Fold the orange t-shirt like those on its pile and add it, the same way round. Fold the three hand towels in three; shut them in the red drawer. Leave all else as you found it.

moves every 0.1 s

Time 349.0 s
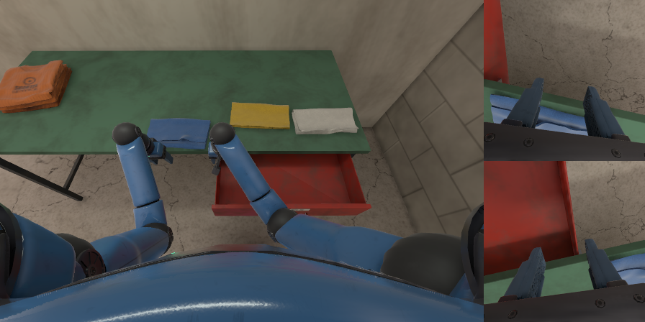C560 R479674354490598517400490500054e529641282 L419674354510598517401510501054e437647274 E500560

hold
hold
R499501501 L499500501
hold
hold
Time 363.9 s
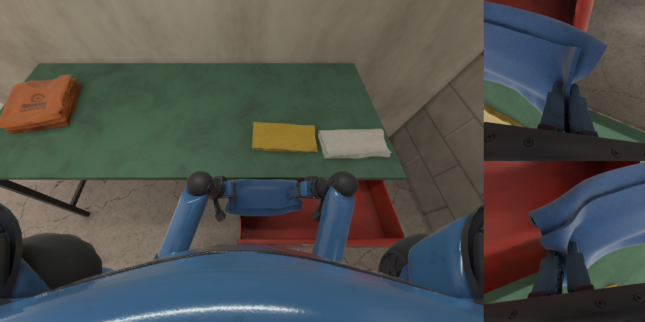C560 R551678318465591521407465497013e548649234 L493678318535591521406535504009e439650238 E500560

R526506489 L521506490
L506502496
R503500500 L498500499499500501500
hold
hold
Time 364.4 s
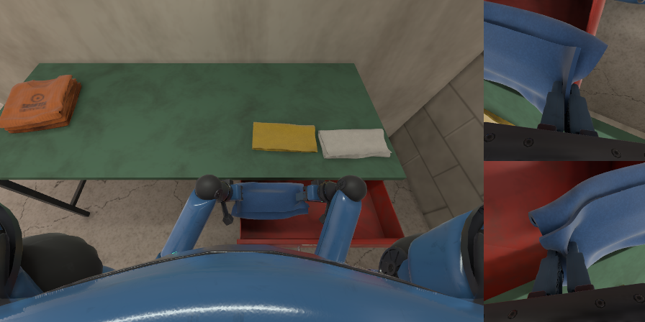C560 R555679316466592521406465497013e546649233 L496679316535592520406535504009e439650238 E500560

hold
hold
B500496500
R503499501500500499500 B499487500
R504500501 B498476500
B498467499
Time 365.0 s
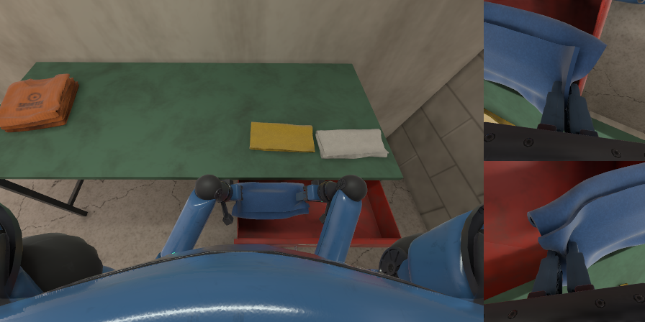C560 R556679316466592521406466497013e550649233 L497679316535591520407535504009e442650238 E500560

B498459499
B498453499
L498500500500500501500 B498450500
B498450500
B497451499
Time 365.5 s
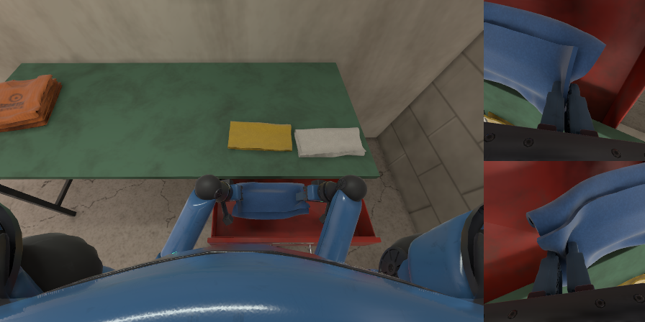C560 R555680316465591521406465497013e546649233 L496679316535591520406535504009e438650238 E500560

B497455499
R502499500 B498461500
B499469500
B499479500
B499489500
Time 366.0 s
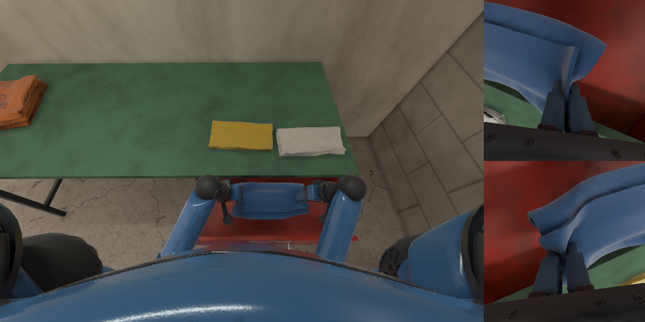C560 R554680316465591521407465497013e544649233 L496679316535592520406535504009e437650238 E500560

hold
hold
hold
hold
hold
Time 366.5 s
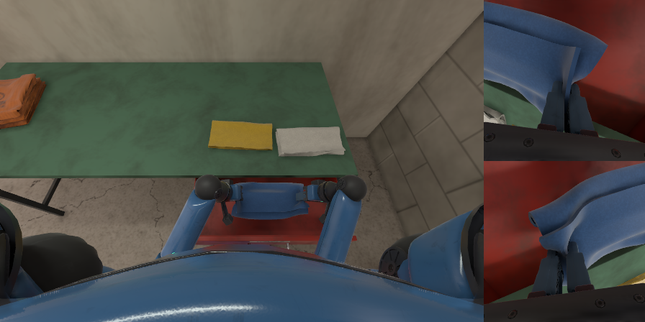C560 R555679316465592521406465497013e547649233 L497679316535591520407535504009e439650238 E500560

R500506500498500500500 L503506499498500500500
R497512499496499500500 L504512499496500501500
R497516500496498499500 L503516499496501501500
R497518501496499499500 L503517499496501501500
R497519500496499499500 L504519499495500501500
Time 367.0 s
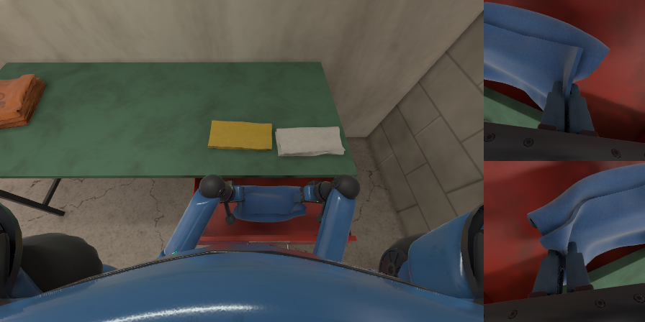C560 R554685316465593515406465498012e547649234 L498685316535593515406534503009e439650240 E500560

R497520499496499499500 L505520499495500500500
R498522499496499500500 L505523499496501500500
R497525500496499500500 L504525500497501500500
R496528500496499500500 L504528500497500500500
R497529499496499500500 L504529499496500499500
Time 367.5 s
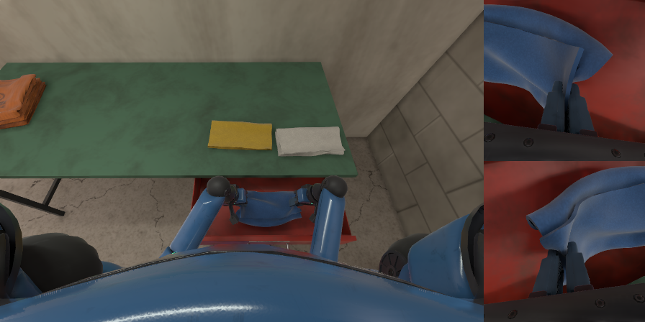C560 R552698316465594507406465499012e548650236 L501698316534594507406534501009e441650243 E500560

R498527499497499500500 L503527499496501499500
R499525500497500499500 L501524500497501500500
R500521500498500499500 L500521500498500500500
R500517500 L499517500499500501500
R501514500499500499500 L498514500499500501500
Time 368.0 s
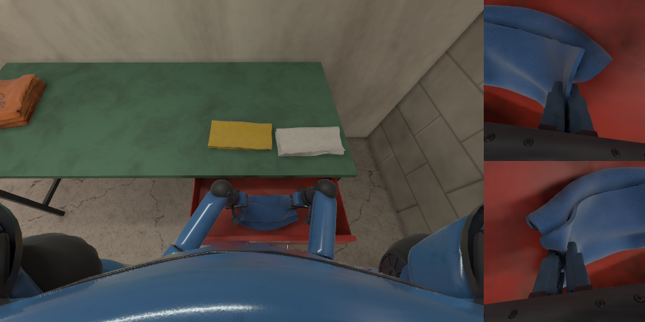C560 R551713315466594501406466500011e549650238 L501712316533594501406533500008e442651245 E500560

R502513500 L498513499
R503512499 L498512500
R503511499500499499500 L497511500499500501500
R502509500 L497509500
R502508500500500498500 L498508500500500501500
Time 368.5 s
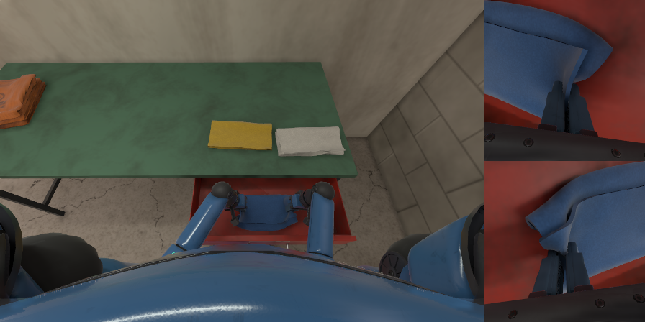C560 R552719315467594500406467500011e550650239 L500719315532595500405532500008e443651247 E500560

R503507500 L498508500500500502500
R502507500500500498500 L498507500
R502507500 L498507500500499501500
R502507500500500498500 L498506500500499502500
R502506500500500498500 L498506500500500502500
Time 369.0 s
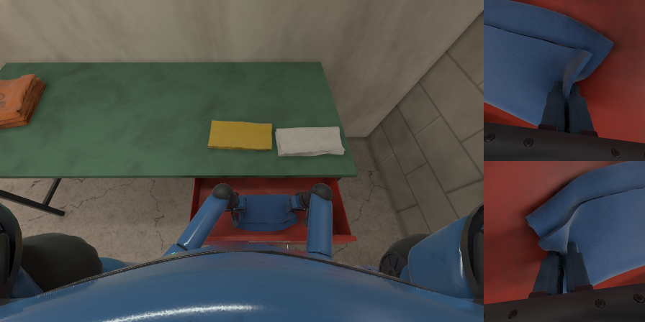C560 R553723315470596500404470500011e550650240 L499723316529596500404529500008e443651247 E500560

R502506500500500498500 L498506500500500502500
R501506500500500497500 L498506499500500503500
R501505500 L499506499500500503500
R501504500 L499505500
hold
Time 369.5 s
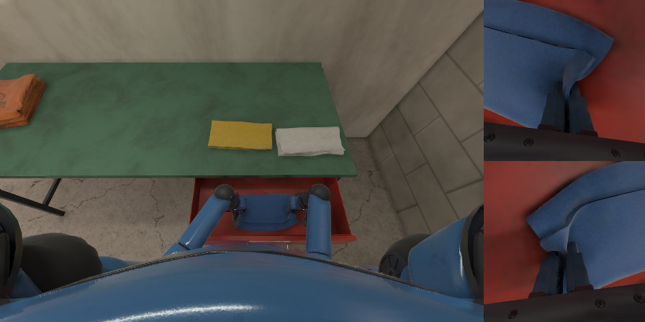C560 R554725316473596500404473500012e550650241 L499725316527596501404527500009e444651249 E500560

hold
R500500500 L499500499
R501498500500500499510 L499497499499500501510
R502498500500500498500 L498497499499500502505
R503497500500500498515 L496498500500500502519
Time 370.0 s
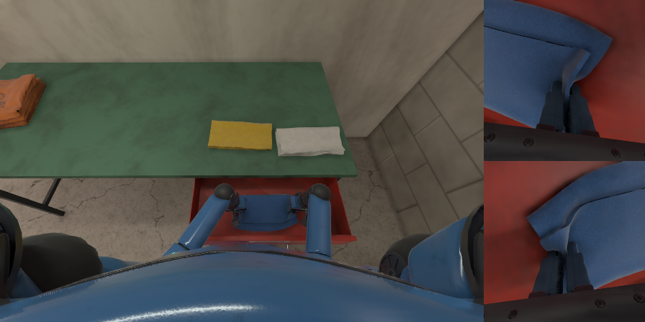C560 R554724315474597500403474500019e550650239 L498724315525597500403525500017e444651248 E500560

R505498500 L494499500
R507499500500500499515 L493499499500500501522
R508499500 L492499499500500502500
R508499500500499498514 L492499500500500502530
R507498500 L493498501
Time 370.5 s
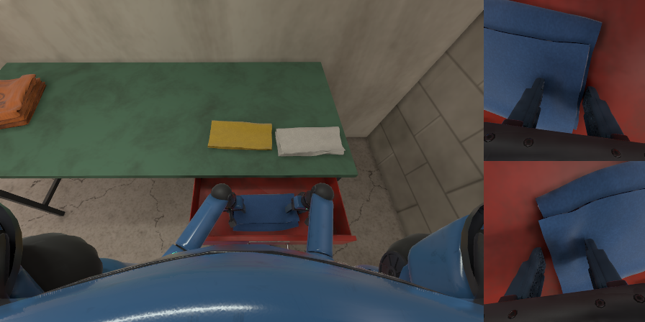C560 R558723315476597500403476500054e550650240 L494723315523597500403523500053e443651246 E500560

R506498500500500499500 L494497501500500501500
R505496500500500498500 L495496500500500502500
R504493500500500498500 L496494500500500502500
R503490500500500498500 L497491499500500502500
R503488500500500498500 L498488500500500502500
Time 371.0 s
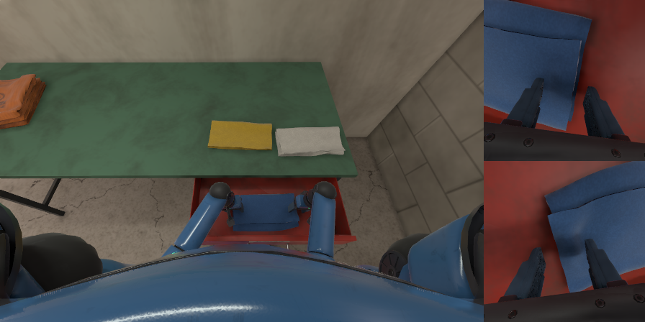C560 R561720316480598500402480500054e550650240 L492720315520598500402520500054e443651246 E500560

R502485500500500498500 L499485501500500502500
R501483501501500499500 L499482502501500501500
R500479503501500499500 L499478502502500501500
R500474504501501499500 L499474503
R500470504502500499500 L500471504501500501500
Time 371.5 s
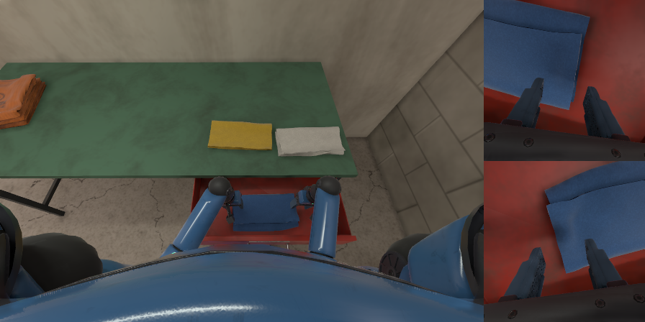C560 R561708317482598502402482500054e550650239 L491707317518598503402518500054e442651245 E500560

R501470504 L500470505501500501500
R501481503 L500481503
hold
L500500501
hold
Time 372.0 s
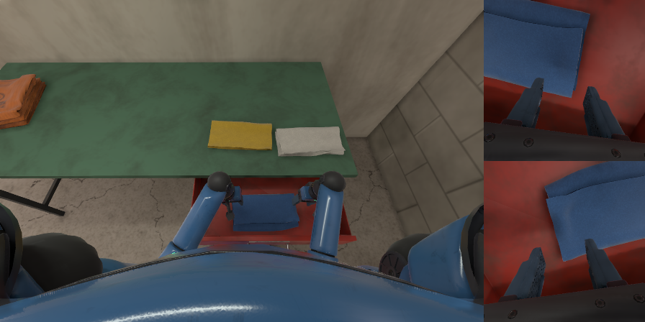C560 R561701318482598503402482499054e550650239 L491701318517598503401517500054e443651246 E500560

R499497500501501500500 L500497500501500500500
R499482502503501500500 L500482501503500500500
R498467503506500500500 L499467503505500500500
R496463506507500500500 L498463506507499500500
R493467508506501500500 L497467508507499500500
